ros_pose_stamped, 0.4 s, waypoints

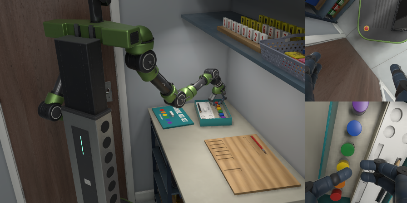R 696 -371 930, -6 5 -100, -83 55 8, 13, tips 0 -15 129, 12 15 131, -12 14 131. L 128 221 768, 21 0 -98, -98 0 -21, 126, tips 0 75 145, 12 -74 147, -12 -74 147. Base. Camera -1153 -1157 1857, 74 53 -41, 56 -83 -4
right_pose: {position: {x: 0.6962, y: -0.3706, z: 0.9300}, orientation: {x: 0.473, y: -0.880, z: -0.037, w: 0.016}}
right_gripper: {position: 0.0127}
right_thumb: {thumb_x: 0.0000, thumb_y: -0.0154, thumb_z: 0.1291}
right_index: {index_x: 0.0115, index_y: 0.0146, index_z: 0.1307}
right_middle: {middle_x: -0.0115, middle_y: 0.0141, middle_z: 0.1309}
left_pose: {position: {x: 0.1278, y: 0.2212, z: 0.7681}, orientation: {x: -0.703, y: 0.703, z: -0.075, w: 0.075}}
left_gripper: {position: 0.1261}
left_thumb: {thumb_x: 0.0000, thumb_y: 0.0752, thumb_z: 0.1454}
left_index: {index_x: 0.0115, index_y: -0.0741, index_z: 0.1465}
left_middle: {middle_x: -0.0115, middle_y: -0.0741, middle_z: 0.1465}
base: {forward: 0.0000, left: 0.0000, turn_left: 0.000}

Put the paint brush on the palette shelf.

right_pose: {position: {x: 0.6977, y: -0.3760, z: 0.9265}, orientation: {x: 0.480, y: -0.877, z: -0.025, w: 0.009}}
right_gripper: {position: 0.0125}
right_thumb: {thumb_x: 0.0000, thumb_y: -0.0156, thumb_z: 0.1292}
right_index: {index_x: 0.0115, index_y: 0.0147, index_z: 0.1306}
right_middle: {middle_x: -0.0115, middle_y: 0.0136, middle_z: 0.1309}
left_pose: {position: {x: 0.1278, y: 0.2214, z: 0.7681}, orientation: {x: -0.703, y: 0.703, z: -0.075, w: 0.075}}
base: {forward: 0.0001, left: 0.0002, turn_left: 0.000}
